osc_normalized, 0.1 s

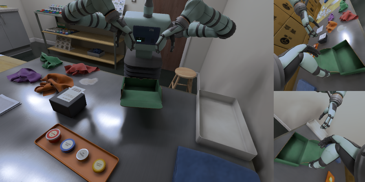R 499 -103 296, 0 0 -100, 29 96 0, 62, tips 13 2 105, 18 76 106, 3 76 105. L 491 87 292, 5 -1 -100, -38 92 -2, 62, tips 12 -2 105, 18 -76 106, 4 -76 105. Base. Camera 1133 -25 509, -80 -1 -59, -6 100 7

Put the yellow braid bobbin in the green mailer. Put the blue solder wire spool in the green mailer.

[-0.001, 0.001, -0.019, 0.000, 0.000, 0.000, -0.53, 0.000, 0.000, 0.000, 0.000, 0.000, 0.000, 0.000, 0.000, 0.000, 0.006, -0.001, -0.020, 0.000, 0.000, 0.000, -0.54, 0.000, 0.000, 0.000, 0.000, 0.000, 0.000, 0.000, 0.000, 0.000, 0.000, 0.000, 0.000]
